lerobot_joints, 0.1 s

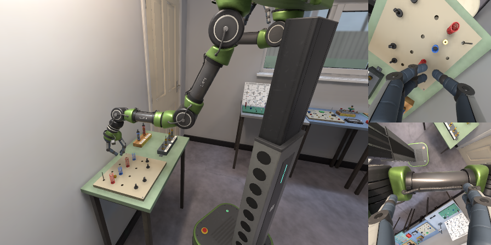R joints 3 81 130 2 110 -1, 249 -231 1642, 0 0 -100, 100 0 0, 126, tips 0 -75 146, 12 74 147, -12 74 147. L joints 37 16 75 -18 -63 -144, 482 556 960, -4 -11 -99, 36 92 -12, 9, tips 0 14 145, 12 -13 146, -12 -12 147. Torso joints 833. Base. Camera -365 775 1537, 70 -57 -43, -63 -78 2
{"right_j1.pos": 2.7, "right_j2.pos": 80.7, "right_j3.pos": 129.7, "right_j4.pos": 1.8, "right_j5.pos": 109.7, "right_j6.pos": -1.5, "right_grip.pos": 100, "right_thumb_x.pos": 0.0, "right_thumb_y.pos": -74.8, "right_thumb_z.pos": 145.6, "right_index_x.pos": 11.5, "right_index_y.pos": 73.6, "right_index_z.pos": 146.7, "right_middle_x.pos": -11.5, "right_middle_y.pos": 73.6, "right_middle_z.pos": 146.7, "left_j1.pos": 37.5, "left_j2.pos": 16.1, "left_j3.pos": 74.6, "left_j4.pos": -18.5, "left_j5.pos": -62.5, "left_j6.pos": -144.5, "left_grip.pos": 7, "left_thumb_x.pos": 0.0, "left_thumb_y.pos": 13.6, "left_thumb_z.pos": 145.5, "left_index_x.pos": 11.5, "left_index_y.pos": -12.6, "left_index_z.pos": 146.2, "left_middle_x.pos": -11.5, "left_middle_y.pos": -11.7, "left_middle_z.pos": 146.5, "t1.pos": 832.7, "forward.pos": 0.0, "left.pos": 0.0, "turn_left.pos": 0.0}

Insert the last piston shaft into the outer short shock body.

{"right_j1.pos": 2.6, "right_j2.pos": 80.7, "right_j3.pos": 129.7, "right_j4.pos": 1.8, "right_j5.pos": 109.7, "right_j6.pos": -1.4, "right_grip.pos": 100, "right_thumb_x.pos": 0.0, "right_thumb_y.pos": -74.8, "right_thumb_z.pos": 145.6, "right_index_x.pos": 11.5, "right_index_y.pos": 73.6, "right_index_z.pos": 146.8, "right_middle_x.pos": -11.5, "right_middle_y.pos": 73.6, "right_middle_z.pos": 146.8, "left_j1.pos": 43.7, "left_j2.pos": 22.7, "left_j3.pos": 62.4, "left_j4.pos": -16.9, "left_j5.pos": -55.4, "left_j6.pos": -147.8, "left_grip.pos": 7, "left_thumb_x.pos": 0.0, "left_thumb_y.pos": 13.0, "left_thumb_z.pos": 145.4, "left_index_x.pos": 11.5, "left_index_y.pos": -13.4, "left_index_z.pos": 146.2, "left_middle_x.pos": -11.5, "left_middle_y.pos": -11.6, "left_middle_z.pos": 146.6, "t1.pos": 832.7, "forward.pos": 0.0, "left.pos": -0.1, "turn_left.pos": 0.0}
